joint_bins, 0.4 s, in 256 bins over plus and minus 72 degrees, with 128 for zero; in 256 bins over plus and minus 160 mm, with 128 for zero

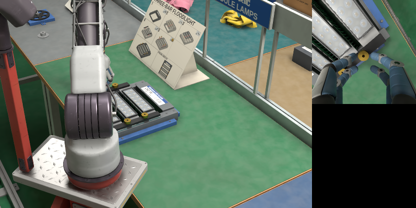R joints -28 52 90 0 39 -77, 789 293 77, 0 0 -100, -25 97 0, 31, tips 18 -24 146, 18 23 146, -18 23 146, -18 -23 146. Torso joints 488. Base. Camera -666 -590 1128, 76 33 -56, 40 -92 0

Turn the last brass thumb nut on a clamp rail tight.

125 127 130 127 127 41 64 128 128 128 128 128 128 128 128 128 128 128 128 128 128 128 128
